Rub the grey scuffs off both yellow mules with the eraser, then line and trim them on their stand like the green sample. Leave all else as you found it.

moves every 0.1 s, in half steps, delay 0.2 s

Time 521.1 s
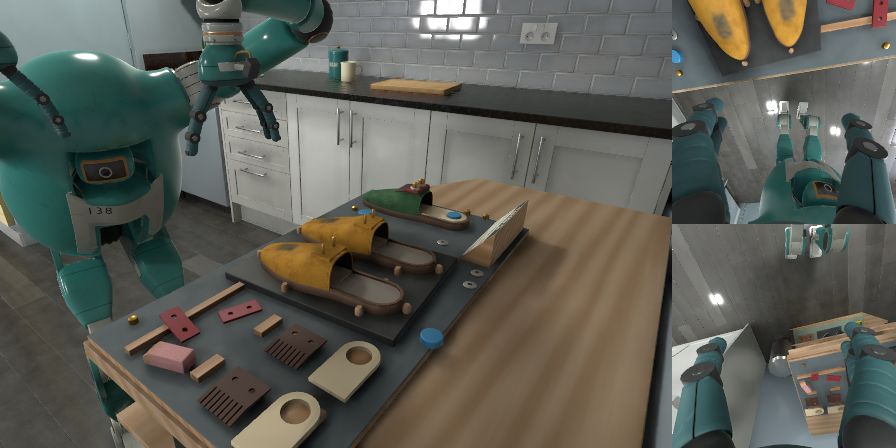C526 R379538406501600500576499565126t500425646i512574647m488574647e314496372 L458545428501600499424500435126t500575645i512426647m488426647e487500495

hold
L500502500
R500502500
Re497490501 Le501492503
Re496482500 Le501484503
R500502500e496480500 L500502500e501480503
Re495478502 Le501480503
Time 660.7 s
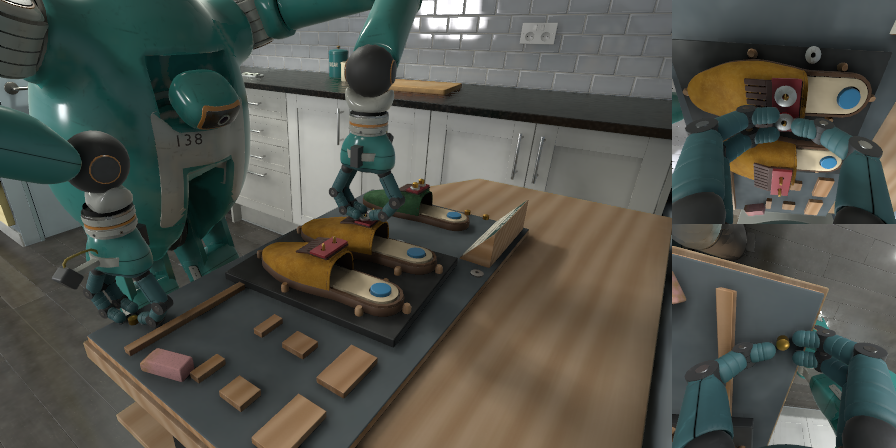C526 R428596373497600503407497536016t500483629i512516631m488516630e379503330 L513576414501600501584500446011t500516629i512488630m488488630e527483477

Rt500504500i500495500m500495500 Lt500503500i500497500m500497500
Rt500498500i500499500m500495500 Lt500504500i500495500m500494500
Rt500498500m500495500 Lm500494500
Ri500500499m500495500 Li500497500m500496500
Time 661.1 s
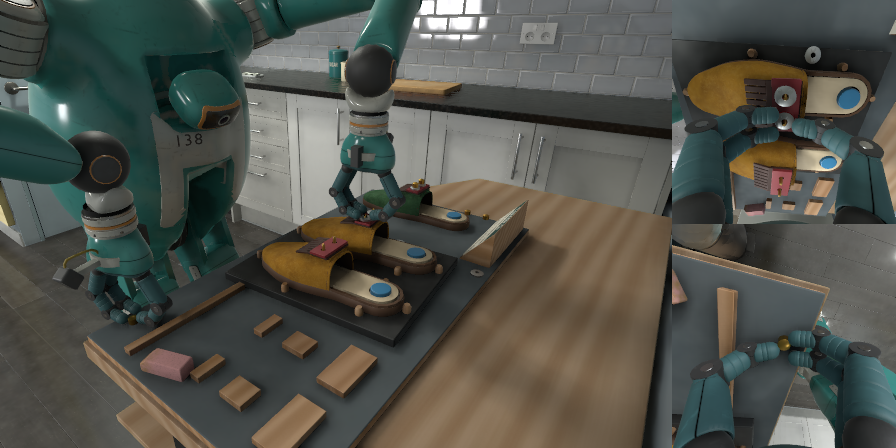C526 R428596373497600503407497536007t500487630i512512631m488510631e379503330 L513576414501600501584500446014t500518629i512486630m488487631e527483477

Rt500502499i500498499m500500499 Lt500500501i500498501
Rt500504499i500497499m500500499
hold
Rt500504499i500497499
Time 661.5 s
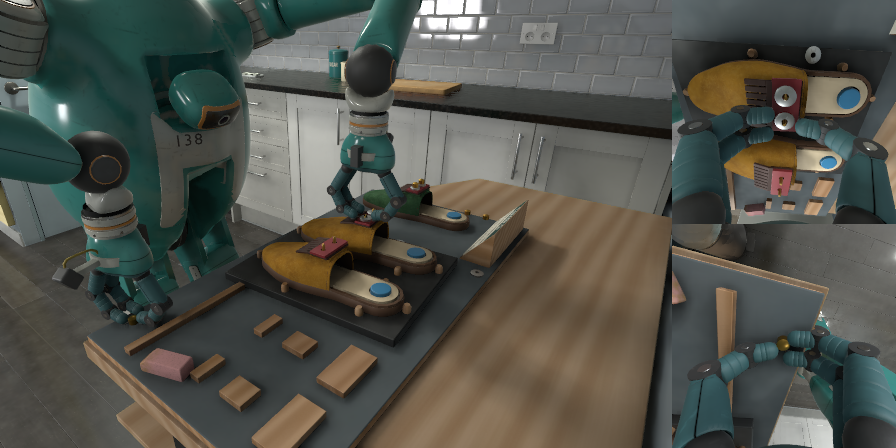C526 R428596373497600503407496536006t500486629i512511631m488506630e379503330 L513576414501600501584500446021t500520629i512482630m488482631e527483477

Ri500496499m500499500
hold
hold
R503478500 L515484497500496500500
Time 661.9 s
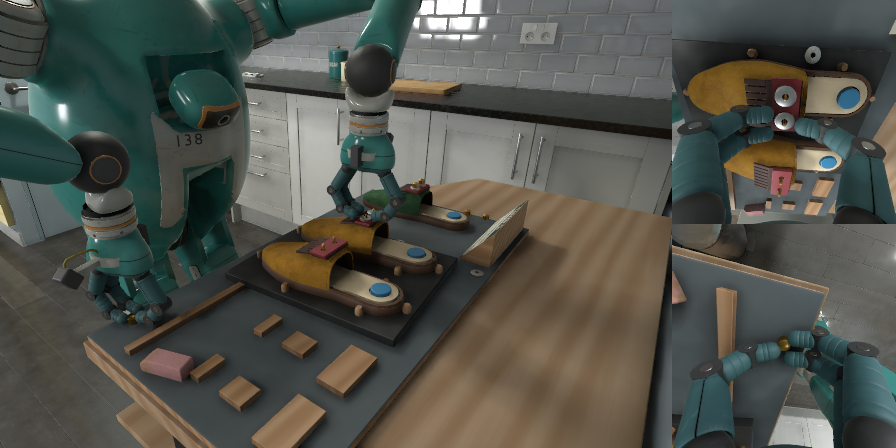C526 R428596373497600503407496536004t500488629i512511631m488506630e379503330 L514576414501600501584500446021t500520630i512482631m488482631e527483477

R508450501 L531468492500488500500
R525426507500504500500e508458501 L553462484500470500500
R545414512500508500500e528456502 L572466481500452500500
R569414517499512498500i500495498e553464502 L587472477500440500500
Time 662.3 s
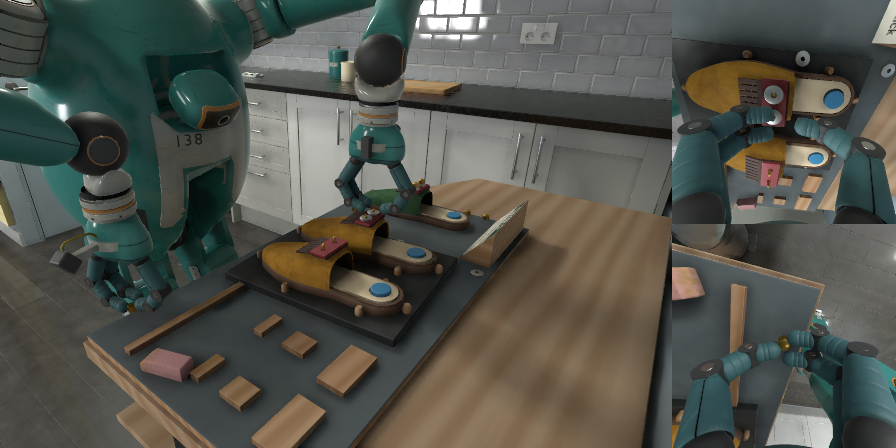C526 R431586374497600503407497537004t500488629i512511631m488506630e379497330 L520570412500600501590500456020t500519630i512482631m488482631e527481478

R586422520499516498500t500502499 L591482477500434500500
R591438521499516498500i500496498 L590500478500432500500
R589454522499516498500 L590508475500432500500
R574474518499514498500 L587530475500434500500
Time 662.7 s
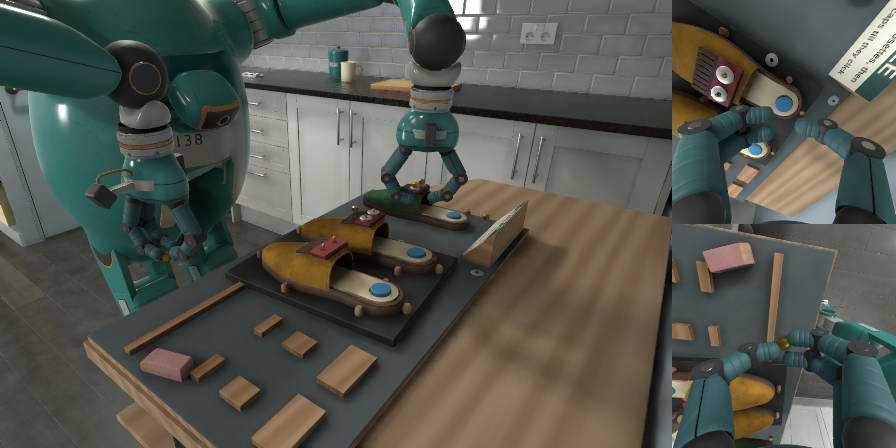C526 R448569377499600501412499547004t500488629i512511631m488506630e393491331 L540566407499600501600501503020t500519630i512482631m488482631e527483476

R558486513499512498500 L583552478500438500500
R537496508 L564568484500454500500
R521502505499502498500 L542576490500472497500
R508504501 L523568494500488497500
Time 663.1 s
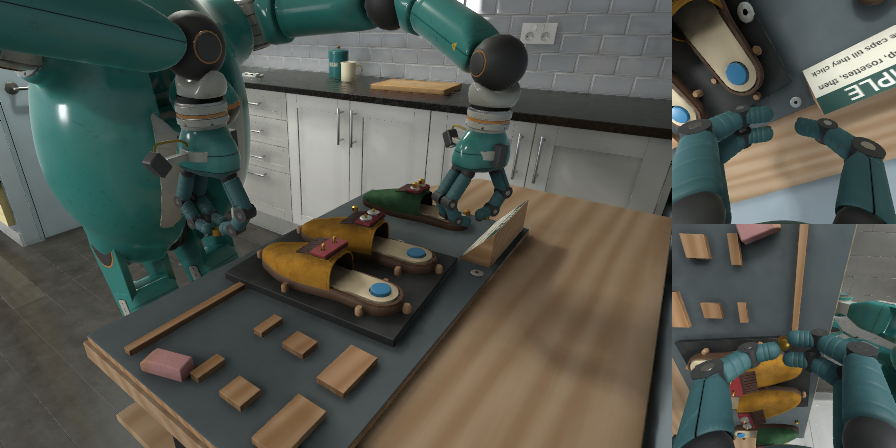C526 R461566381500600500416499554004t500488629i512511631m488506630e406491333 L557576403497600501589502546021t500519630i512482631m488482631e524498465

L512552496499496498500
L502548503
L501524502t500501500
hold
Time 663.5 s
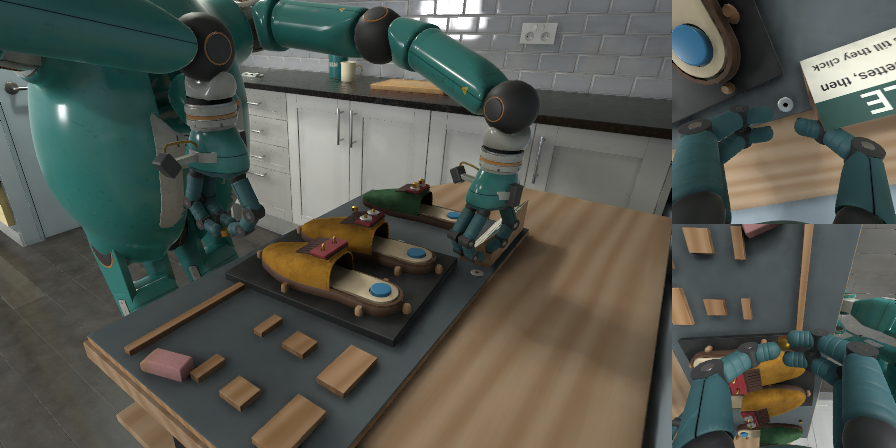C526 R462566381500600500416500554004t500488629i512511631m488506630e407492333 L560588402498600501586501552020t500519630i512482631m488482631e520509460

L498504501
hold
hold
L500506503500516500500
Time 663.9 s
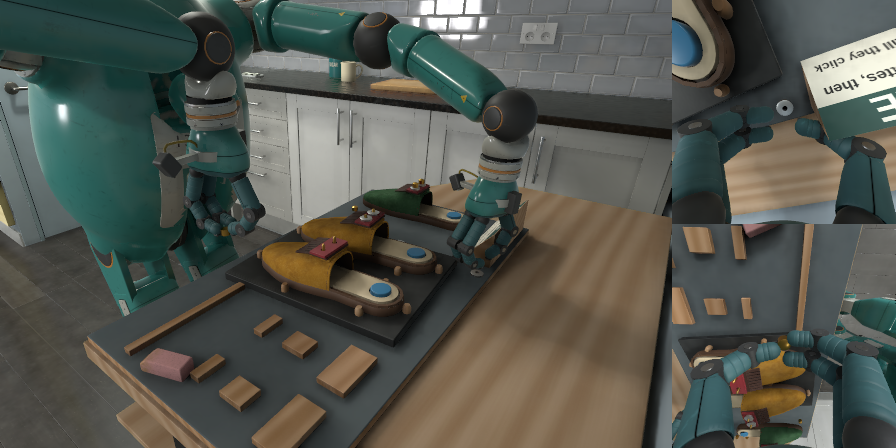C526 R462566381500600500416500554004t500488629i512511631m488506630e407492333 L560589402499600501586501551021t500520629i512482631m488482631e520510460

L501512504500530500500
L501518502500522500500
L500520500499508498500
L498522501
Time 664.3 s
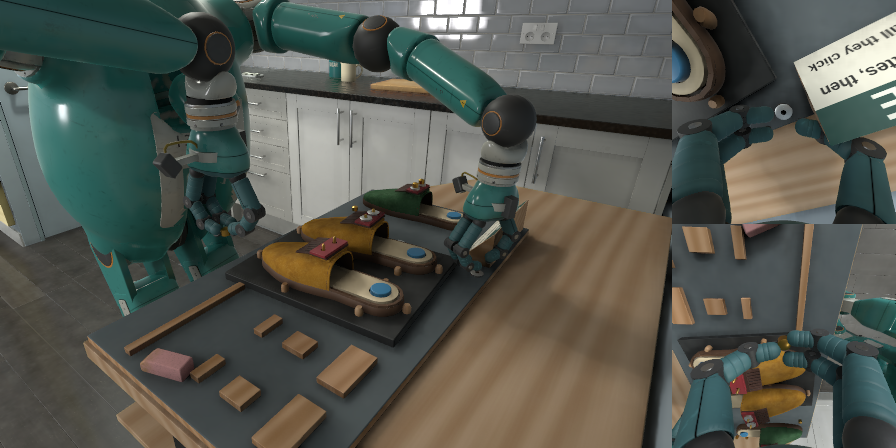C526 R462566381500600500416500554004t500488629i512511631m488506630e407492333 L560592402499600501592501539021t500520629i512482631m488482631e519512459

Rt500501500 L500518503
L500514500
L500510500
L497508500
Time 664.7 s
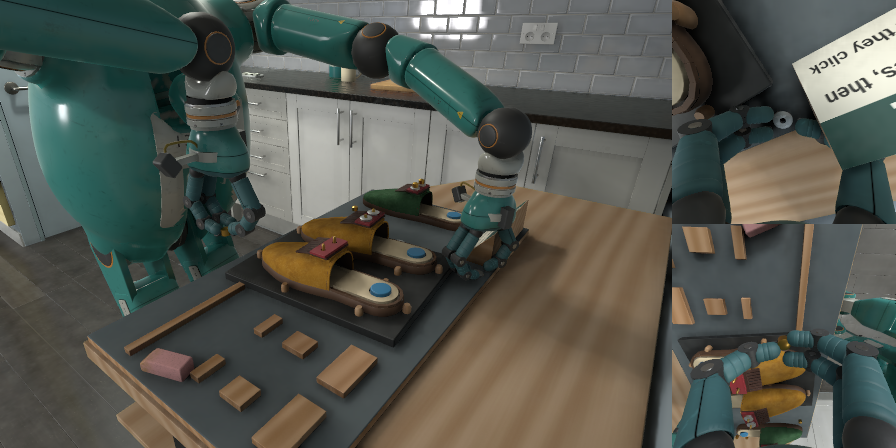C526 R462566381500600500416500554004t500487630i512511631m488506630e407492333 L560596402499600501592500538021t500520629i512482631m488482631e519514459

L498506501i500499500
hold
hold
L498506501501500502500t500495500i500505500m500505500
hold
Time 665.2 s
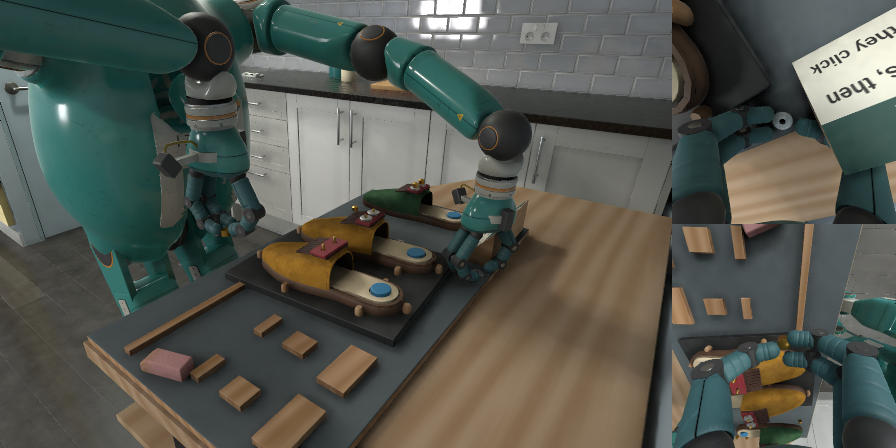C526 R462566381500600500416500554004t500487630i512511631m488506630e407492333 L560596402499600501592500538021t500520629i512482630m488482630e518515459

L497504500501502502500
Lt500497501i500505500m500505500
Lt500497501i500504500m500505500
Lt500502501i500501500m500502501
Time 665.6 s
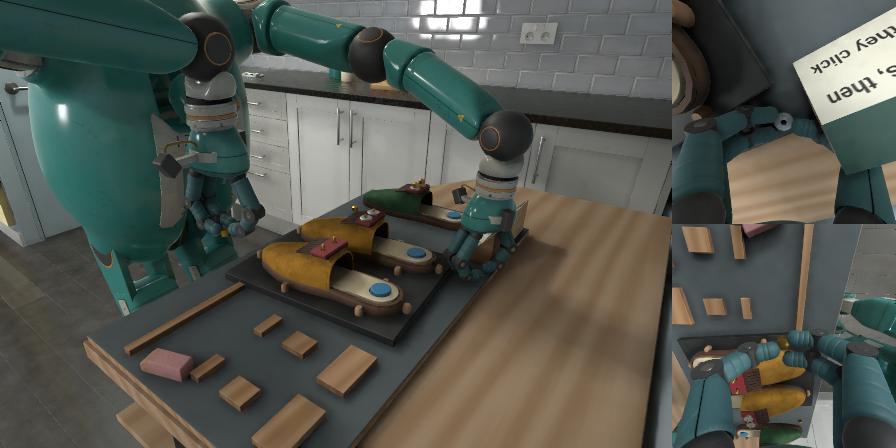C526 R462566381500600500416500554004t500487630i512511631m488506630e407492333 L560596402498600501593501538012t500516629i512487631m488486630e517516458

Lt500500499i500502498m500500499
Lt500498498i500503497m500501498
Li500503498
Lt500497499i500504499m500502500
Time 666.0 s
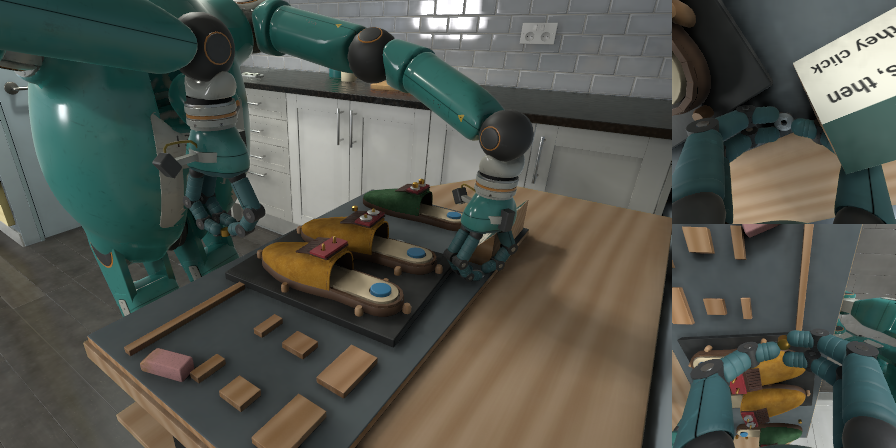C526 R462566381500600500416500554004t500487630i512511631m488506630e407492333 L560596402498600501593501538011t500516628i512487630m488488630e517516458

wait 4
L500502500
L500500500
L500490497
L499484496
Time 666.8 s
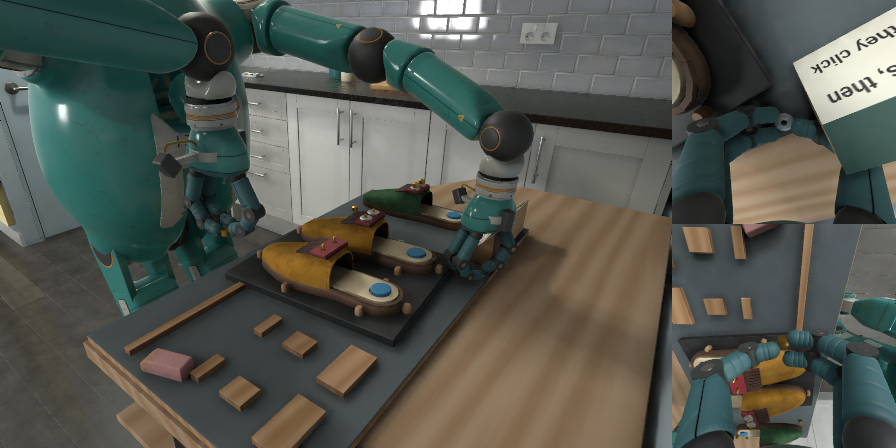C526 R462566381500600500416500554004t500487630i512511631m488506630e407492333 L560596402498600501593501538011t500516629i512487631m488488630e517516458

L498486497
hold
hold
hold
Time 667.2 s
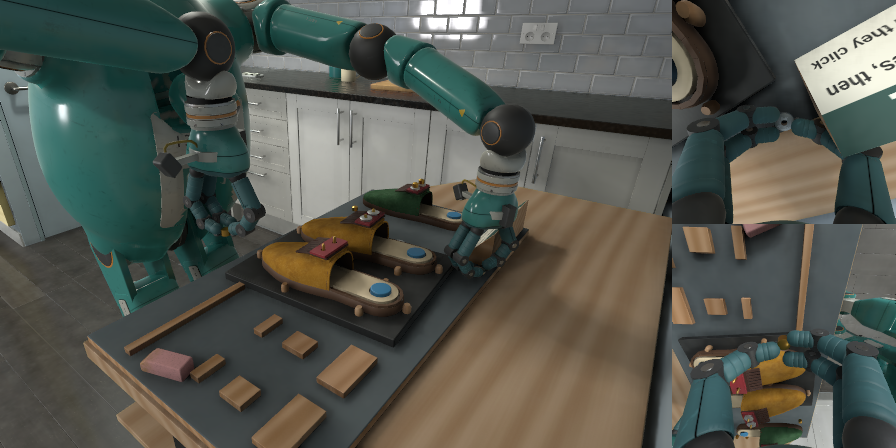C526 R462566381500600500416500554004t500487630i512511631m488506630e407492333 L560593402498600501593501538011t500516629i512488631m488488631e518514458

L494480492500508500500
L484458482500518500500
L467438474500528500500
L448432468500534500500
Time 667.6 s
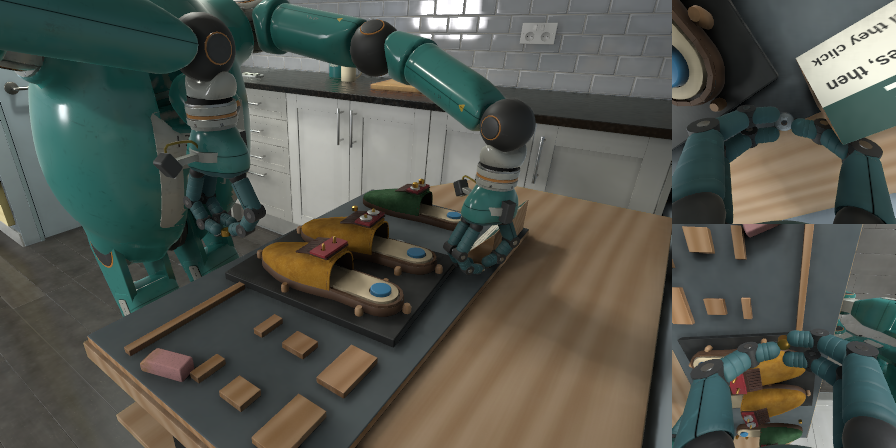C526 R462566381500600500416500554004t500487630i512511631m488506630e407492333 L558589400499600501595501532011t500516629i512488631m488488631e518510458

L431428468499538498500
L413430471498542501500
L403438478498544501500e497430507
L397450483500544500500
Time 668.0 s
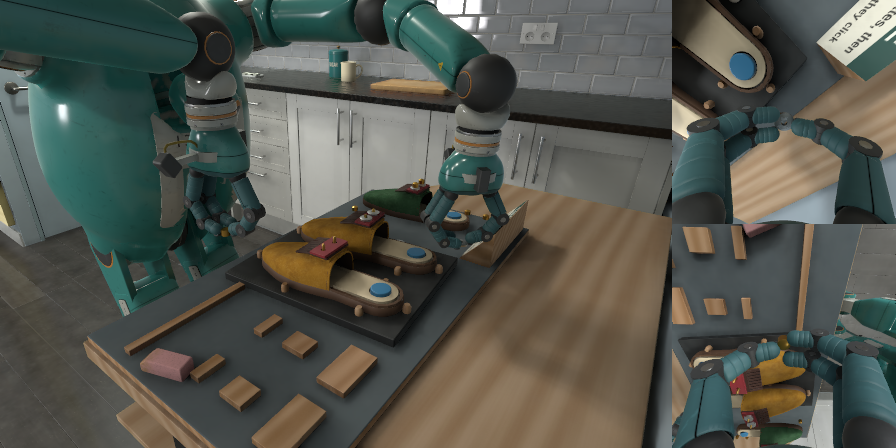C526 R462566381500600500416500554004t500487630i512511631m488506630e407492333 L543573393499600501600500503011t500516629i512488631m488488631e520495460

L390462490500544500500
L388476499498544501500
L394486507498540501500
L405496511498536501500
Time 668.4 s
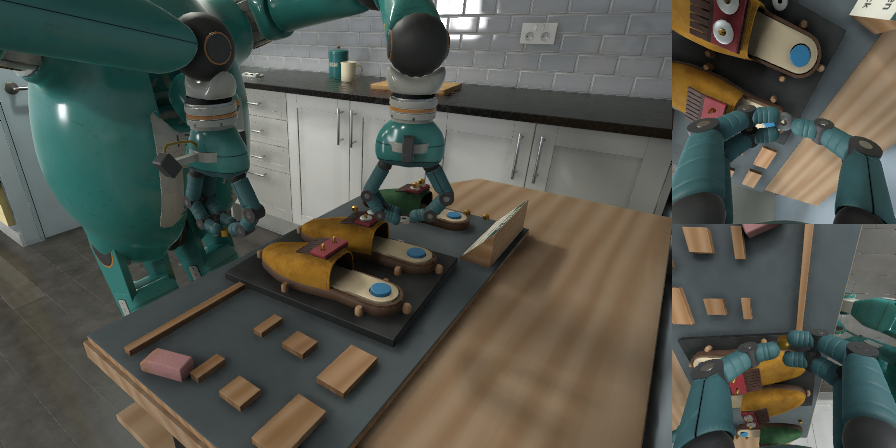C526 R462566381500600500416500554004t500487630i512511631m488506630e407492333 L520565390500600501595500469011t500516629i512488631m488488631e518483461

L425506512500528503500
L445510512501522502500
L463508509500514500500
L479504505500508500500
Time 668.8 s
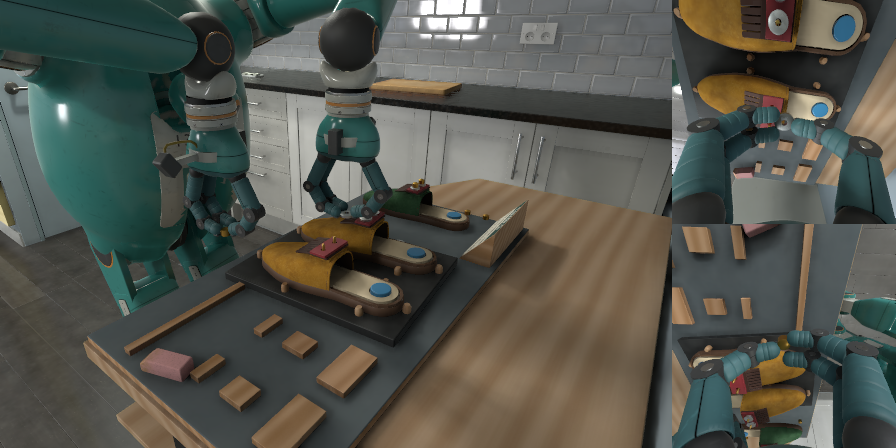C526 R462566381500600500416500554004t500487630i512511631m488506630e407492333 L502565393500600500586500449011t500516629i512488631m488488631e517480460

L492502503
hold
hold
L504518499
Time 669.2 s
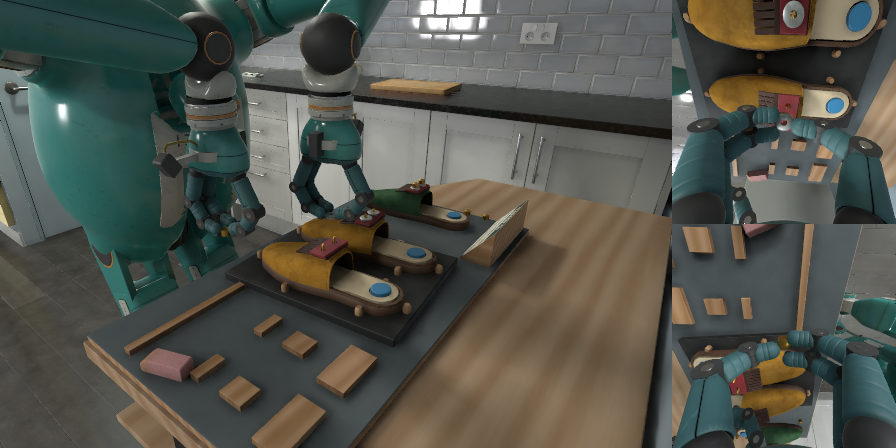C526 R462566381500600500416500554004t500487630i512511631m488506630e407492333 L499566394500600500584500445011t500516629i512488631m488488631e517479460

L507536500
L504536499
L503524500
L500516500
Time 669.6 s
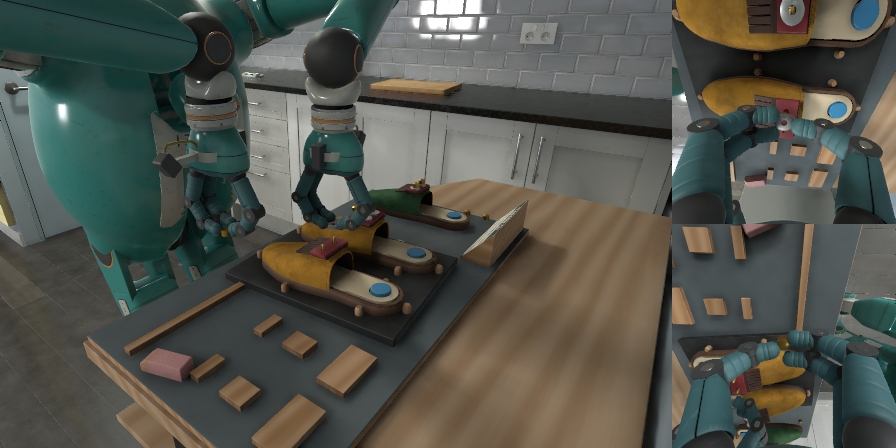C526 R462566381500600500416500554004t500487630i512511631m488506630e407492333 L500571394500600500584500446011t500516629i512488631m488488631e517483459

L500510500
L500508500
L500508500
L500510500
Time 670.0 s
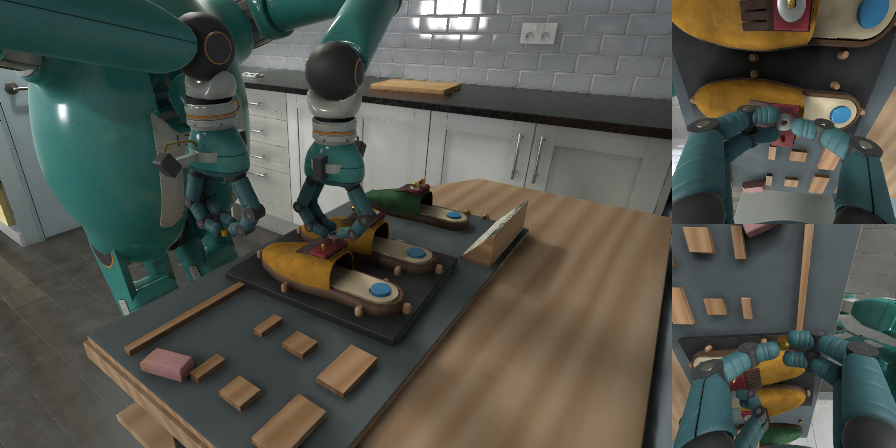C526 R462566381500600500416500554004t500487630i512511631m488506630e407491333 L501574394500600500584500446011t500516629i512488631m488488631e517485459

L498510501t500498500m500501499
Li500502499
hold
Lt500497498
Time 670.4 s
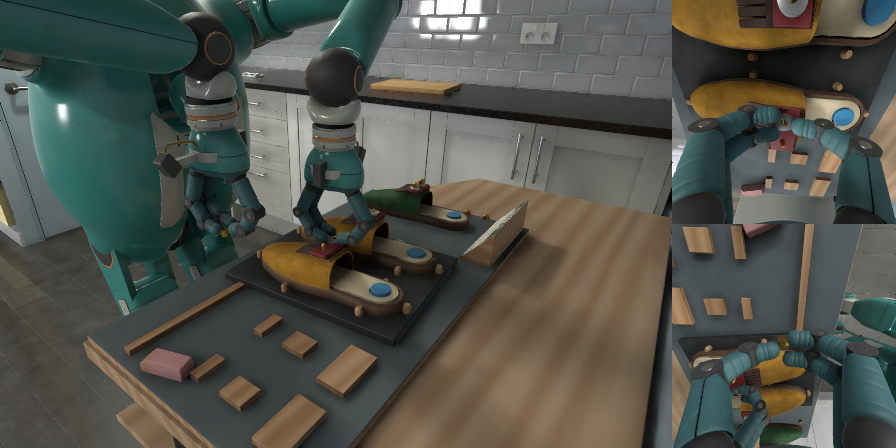C526 R462566381500600500416500554004t500487630i512511631m488506630e407492333 L500576394500600500584500446011t500516630i512489631m488488630e517486458

hold
Lt500498498i500501499
Lt500499500
Lt500501500i500499500m500499500
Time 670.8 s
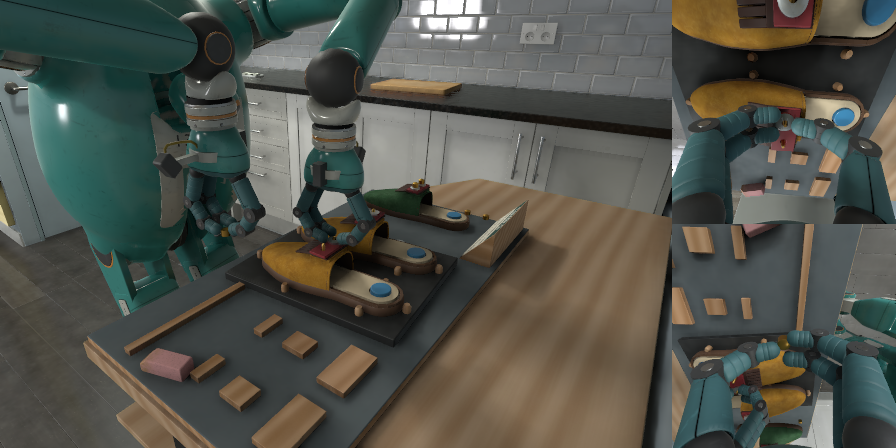C526 R462566381500600500416500554004t500487630i512511631m488506630e407492333 L500576394500600500584500446011t500516629i512489631m488488630e517486458

L500500500502500499500t500503500i500498500m500498500
Lt500504500i500496500m500496500
Li500493500m500494500
hold
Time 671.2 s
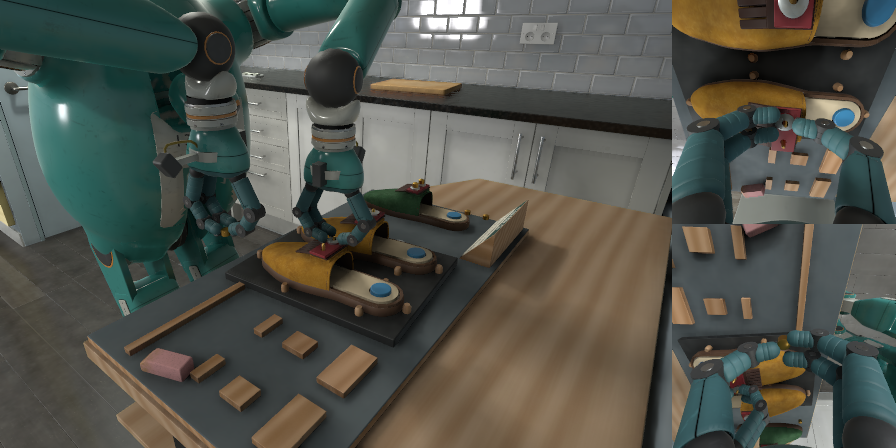C526 R462566381500600500416500554004t500487630i512511631m488506630e407492333 L500576394501600501584500446015t500519630i512487630m488487630e517486458

hold
Lt500499500
Lt500499500
hold
hold
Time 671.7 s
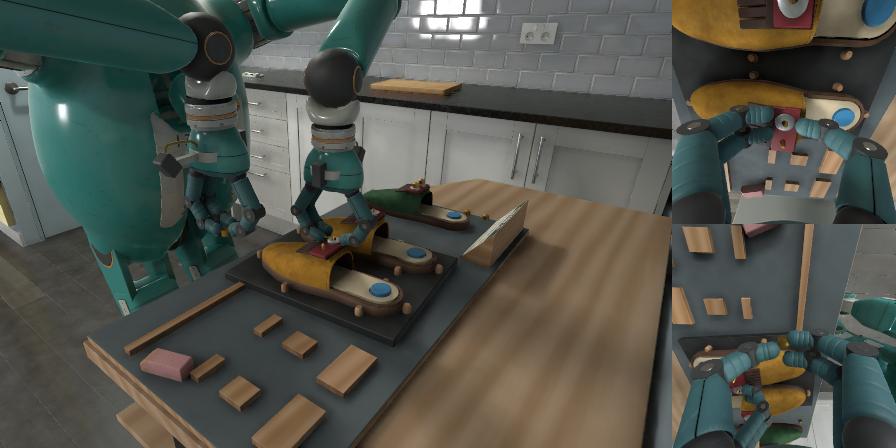C526 R462566381500600500416500554004t500487630i512511631m488506630e407492333 L500576394501600501584500446021t500520630i512481630m488482630e517486458

L509480509
L521458519500502500500
L538448537500504500500
L554452555501504502500
L572464569501506502500
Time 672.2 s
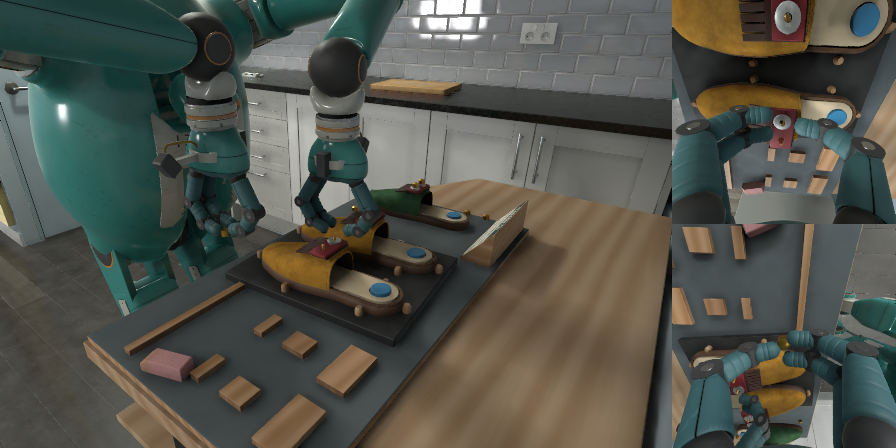C526 R462566381500600500416500554004t500487630i512511631m488506630e407491333 L504570397501600501583500445021t500519630i512481630m488482630e520481464

L581482580500506500500e534482586
L581512582500506500500e531498581
L576538576e527516569
L556564558503504500500
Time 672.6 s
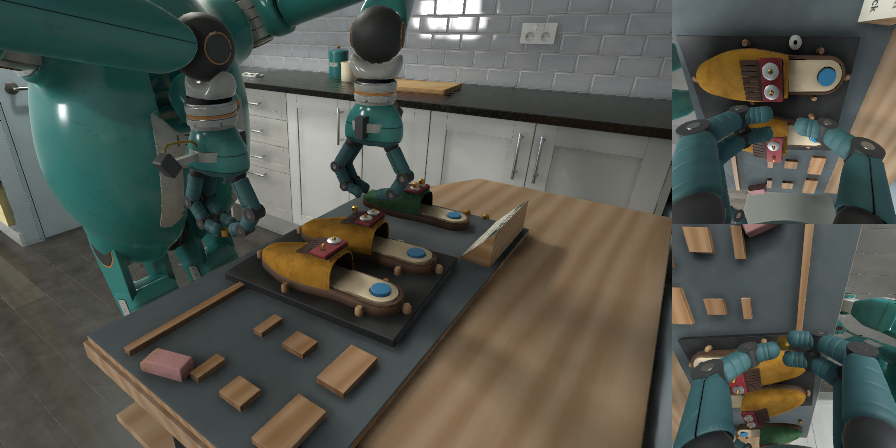C526 R462566381500600500416500554004t500487630i512511631m488506630e407491333 L520564413501600501581500441021t500519630i512481630m488482630e528477483

L537574538502504499500
L520570520500504500500
L506558508
L498538501500502500500
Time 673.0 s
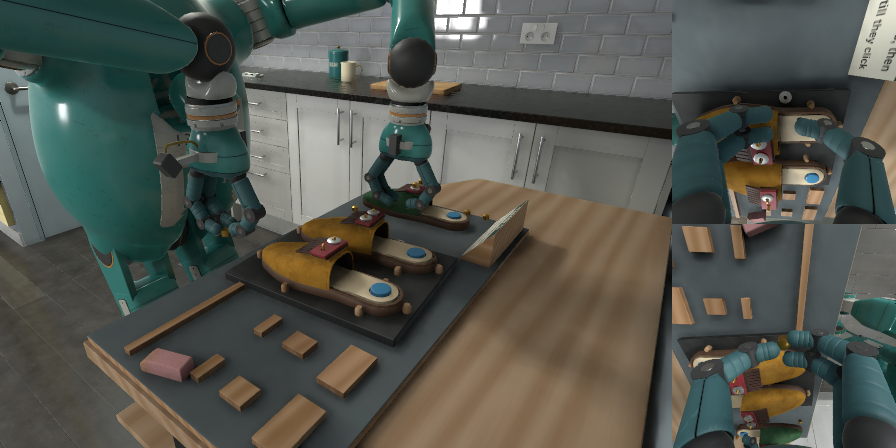C526 R462566381500600500416500554004t500487630i512511631m488506630e407492333 L531578424500600501579501439021t500519630i512481630m488482630e531485489

L497522500
L499510498
hold
hold
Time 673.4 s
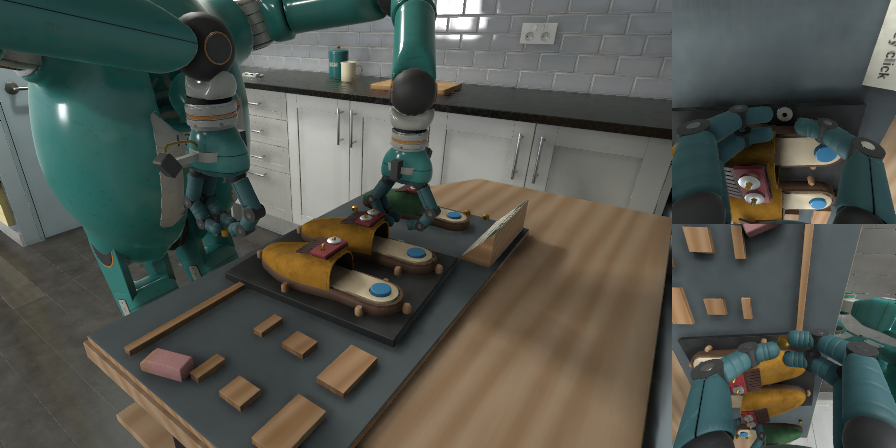C526 R462566381500600500416500554004t500487630i512511631m488506630e407491333 L531585425500600502578501438021t500519630i512481630m488482630e532489487

L500514500
L500528500
L500530500
L499524498
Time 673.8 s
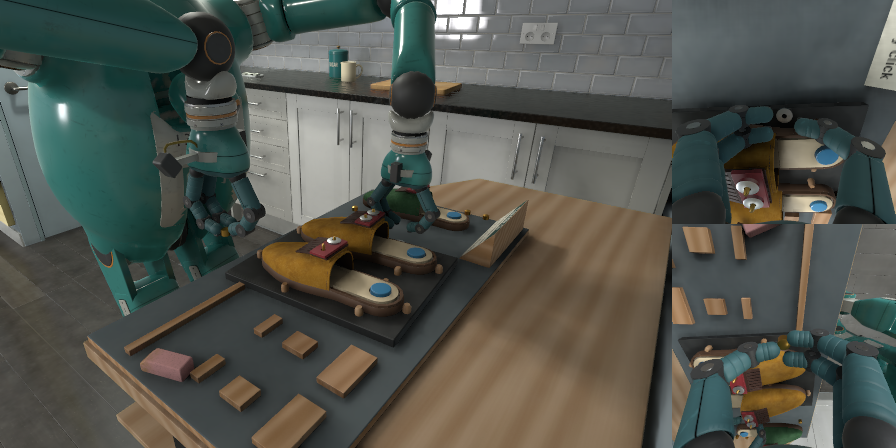C526 R462566381500600500416500554004t500487630i512511631m488506630e407491333 L531588425500600501578501438021t500519630i512481630m488482630e532491487

L499520498
L499514498
hold
hold
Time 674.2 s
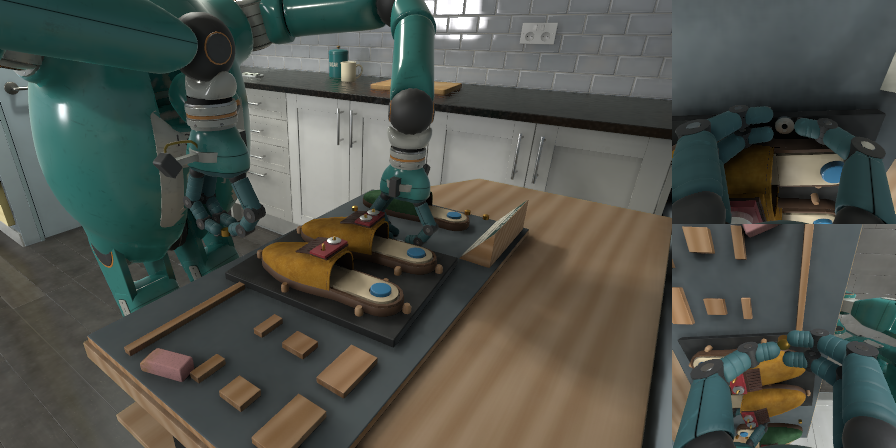C526 R462566381500600500416500554004t500487630i512511631m488506630e407491333 L531593424500600502578501438021t500519630i512481630m488482630e532494485

L498504501499500498500t500497500i500504500m500504500
Lt500496500i500505500m500505500
hold
L500504500t500496500i500505500m500505500
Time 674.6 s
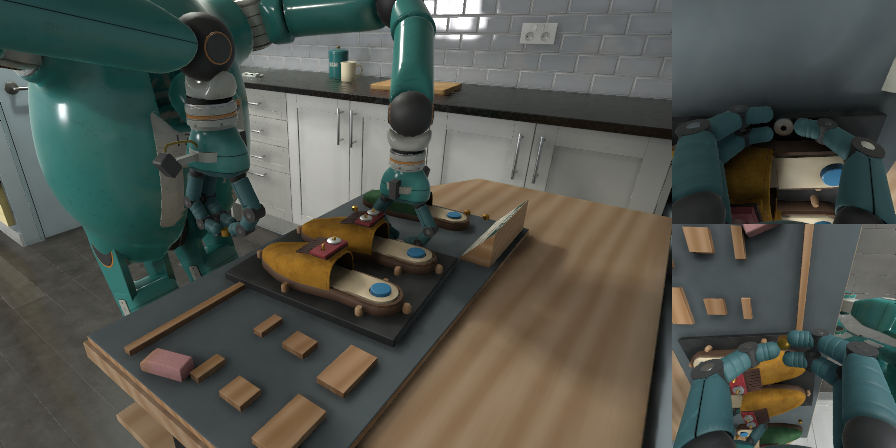C526 R462566381500600500416500554004t500487630i512511631m488506630e407491333 L531593424501600501578500438019t500518629i512483630m488483630e532493486

Lt500502500i500505500m500500501
Lt500501500i500500499m500501500
Lt500499499i500500499m500502499
Lt500496499i500501499m500504499
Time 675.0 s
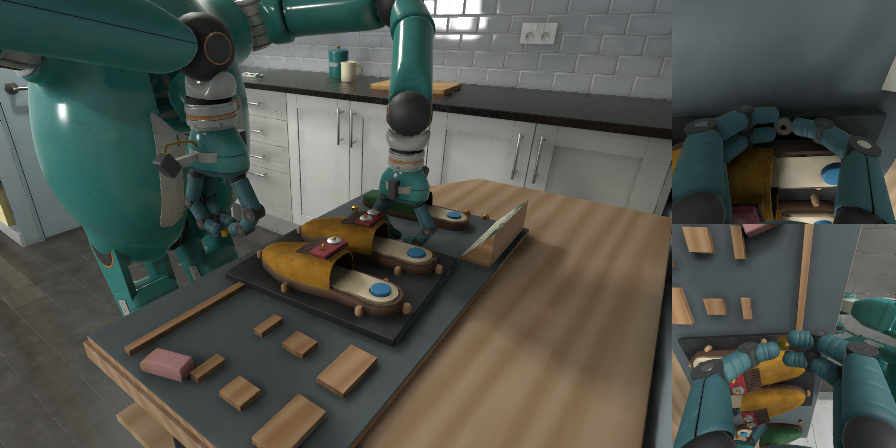C526 R462566381500600500416500554004t500487630i512511631m488506630e407492333 L530593424501600501578500438013t500517629i512488630m488484630e532493486

hold
hold
hold
Li500501500
